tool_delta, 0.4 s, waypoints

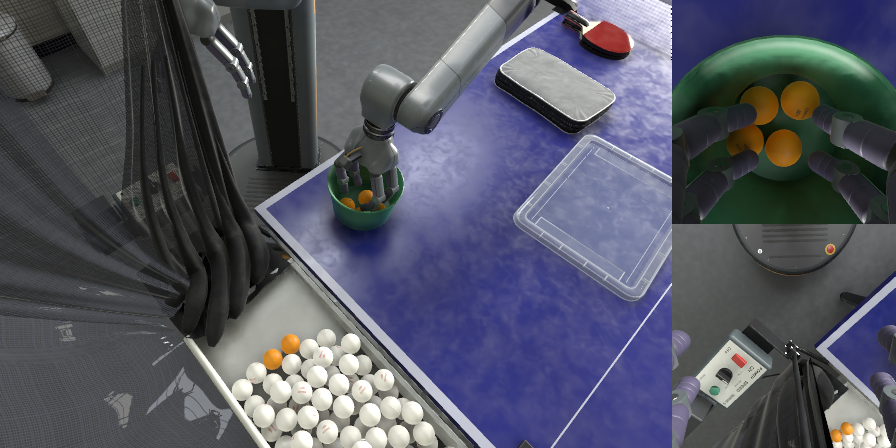R -247 545 680, 0 100 0, 100 0 -6, 151, tips 22 -87 176, 22 87 176, -22 87 176, -22 -87 176. L 77 756 570, -10 99 -9, -67 0 74, 45, tips 22 32 176, 22 -32 176, -22 -32 176, -22 32 176. Camera 823, 2 84 54, 100 -3 0

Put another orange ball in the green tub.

R500500500 L525495439t500500500i500500500m500500500r500500500
